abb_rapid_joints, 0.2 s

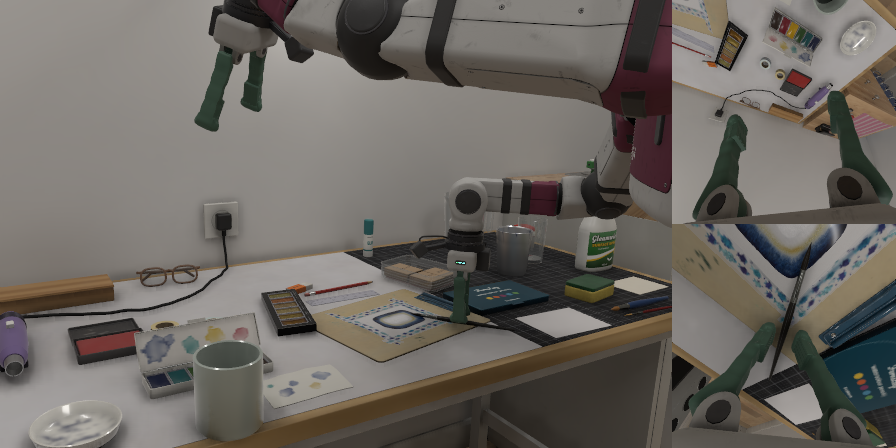R joints -4 50 97 -130 91 8, 310 -381 777, 0 0 -100, -7 -100 0, 23. L joints 92 3 38 -157 101 -156, 603 -48 1141, 33 -21 -92, 9 98 -18, 100. Torso joints 750. Camera 258 682 1169, 26 -94 -22, -96 -27 2
T_ROB_R: MoveAbsJ [-4.4,50.2,97.4,-130.2,90.6,8.4], vmax, fine, tool0;
T_ROB_R: g_MoveTo 23.0;
T_ROB_L: MoveAbsJ [92.1,3.4,38.0,-157.1,100.9,-156.3], vmax, fine, tool0;
T_ROB_L: g_MoveTo 100.0;
Set_torso [750.0];

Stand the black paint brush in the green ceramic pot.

T_ROB_R: MoveAbsJ [-4.5,49.4,96.6,-131.0,90.0,7.7], vmax, fine, tool0;
